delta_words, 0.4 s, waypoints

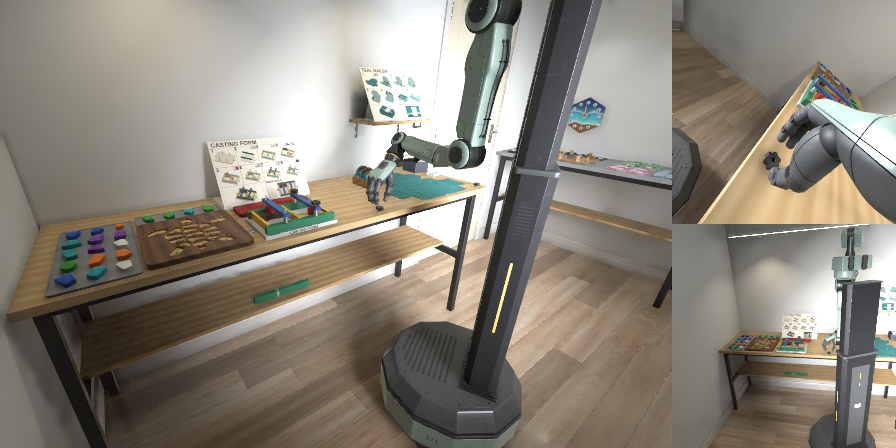R 197 435 1290, -2 100 -2, -76 -3 -65, 45, tips 19 24 149, 30 88 150, 8 88 149, -13 48 79. Base. Camera 488, 1 39 92, 100 -1 0

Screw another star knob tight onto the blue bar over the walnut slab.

R right 1 down 10 tipaway 0 close 2t500502500i500500500m500498500r500500500 B500500500
